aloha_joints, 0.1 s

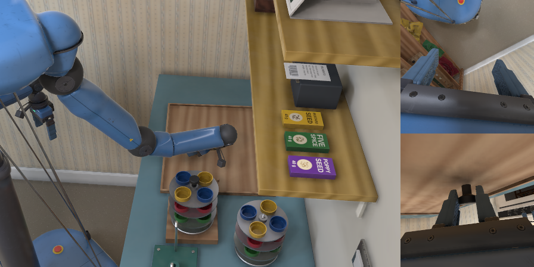R joints 20 28 55 38 -101 -114, 549 -240 881, -6 66 -74, -100 -10 0, 30. L joints -5 -43 139 0 -95 5, 181 207 906, 1 0 -100, 0 100 0, 94. Torso joints 761. Base. Camera -373 -1149 2085, 55 52 -65, 71 -70 5
[-0.084, -0.751, 2.424, 0.001, -1.665, 0.083, 1.00, 0.343, 0.487, 0.967, 0.664, -1.767, -1.982, 0.32, 0.761, 0.000, 0.000, 0.000]

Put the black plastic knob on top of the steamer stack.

[-0.084, -0.751, 2.424, 0.001, -1.665, 0.083, 1.00, 0.343, 0.488, 0.960, 0.662, -1.762, -1.985, 0.23, 0.761, 0.000, 0.000, 0.000]
